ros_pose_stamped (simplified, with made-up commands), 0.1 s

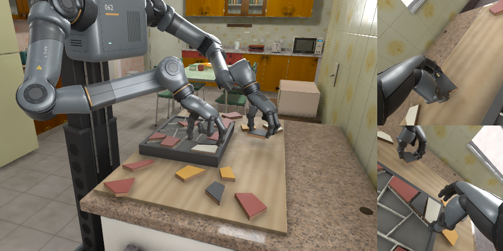R 514 -93 88, 1 0 -100, 98 18 1, 76, tips 17 0 124, 28 93 125, 6 93 125, -13 40 66. L 622 121 61, 1 0 -100, -98 20 -1, 47, tips 17 -14 124, 26 -79 125, 6 -75 124, -13 -41 60. Base. Camera 846 -752 414, -47 80 -36, 86 51 2
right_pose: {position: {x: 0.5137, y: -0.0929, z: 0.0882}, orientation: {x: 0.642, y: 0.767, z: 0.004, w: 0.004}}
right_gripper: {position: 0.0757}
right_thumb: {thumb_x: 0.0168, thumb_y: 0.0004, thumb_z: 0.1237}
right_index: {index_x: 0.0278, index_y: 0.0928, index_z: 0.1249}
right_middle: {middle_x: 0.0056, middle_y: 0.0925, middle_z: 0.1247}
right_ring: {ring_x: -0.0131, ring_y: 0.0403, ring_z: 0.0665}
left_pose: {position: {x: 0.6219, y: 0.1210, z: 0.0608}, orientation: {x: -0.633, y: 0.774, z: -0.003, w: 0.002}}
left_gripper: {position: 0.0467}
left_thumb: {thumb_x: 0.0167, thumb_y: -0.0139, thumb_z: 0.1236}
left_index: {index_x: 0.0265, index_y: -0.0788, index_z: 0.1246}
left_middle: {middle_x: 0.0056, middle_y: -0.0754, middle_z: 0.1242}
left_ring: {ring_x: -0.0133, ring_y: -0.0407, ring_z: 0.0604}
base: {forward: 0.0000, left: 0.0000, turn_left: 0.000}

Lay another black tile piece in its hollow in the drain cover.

right_pose: {position: {x: 0.5034, y: -0.1034, z: 0.0936}, orientation: {x: 0.571, y: 0.821, z: 0.003, w: 0.003}}
right_gripper: {position: 0.0539}
right_thumb: {thumb_x: 0.0168, thumb_y: 0.0123, thumb_z: 0.1237}
right_index: {index_x: 0.0267, index_y: 0.0814, index_z: 0.1249}
right_middle: {middle_x: 0.0056, middle_y: 0.0802, middle_z: 0.1247}
right_ring: {ring_x: -0.0132, ring_y: 0.0403, ring_z: 0.0666}
left_pose: {position: {x: 0.6070, y: 0.1209, z: 0.0848}, orientation: {x: -0.547, y: 0.837, z: 0.002, w: -0.002}}
left_gripper: {position: 0.0319}
left_thumb: {thumb_x: 0.0178, thumb_y: -0.0272, thumb_z: 0.1219}
left_index: {index_x: 0.0255, index_y: -0.0711, index_z: 0.1236}
left_middle: {middle_x: 0.0056, middle_y: -0.0688, middle_z: 0.1224}
left_ring: {ring_x: -0.0133, ring_y: -0.0417, ring_z: 0.0577}
